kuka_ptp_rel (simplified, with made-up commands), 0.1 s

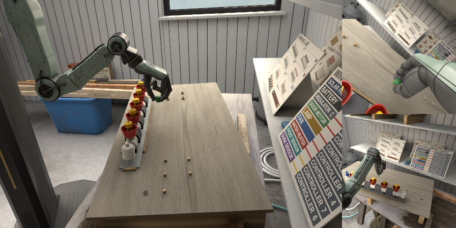R joints 19 -3 127 5 -87 -6, 509 -109 856, 1 1 -100, 98 -19 1, 14, tips 20 38 149, 31 71 151, 8 71 149, -14 52 68. Torso joints 620. Base. Camera 346 -1098 1264, 19 88 -44, 97 -24 -7

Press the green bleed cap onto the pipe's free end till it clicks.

PTP_REL {A1 4.36, A2 -0.07, A3 0.83, A4 2.57, A5 -1.29, A6 -3.38}
GRIP(0.4)
